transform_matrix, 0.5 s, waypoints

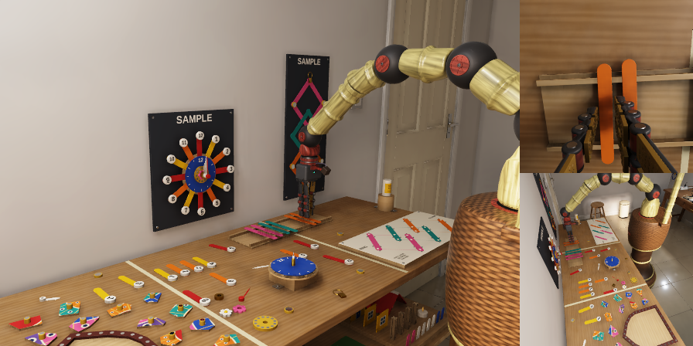R 788 -17 46, 0 0 -100, -10 99 0, 22. Base. Camera -344 1097 527, 77 -60 -21, -62 -79 1
matrix: -0.995 -0.102 0.004 0.788 -0.102 0.995 -0.004 -0.017 -0.004 -0.004 -1.000 0.046; gripper: 0.022
base: 0.000 0.000 0.000

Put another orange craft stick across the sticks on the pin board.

matrix: -0.996 -0.094 0.004 0.790 -0.095 0.996 -0.004 -0.017 -0.003 -0.005 -1.000 0.032
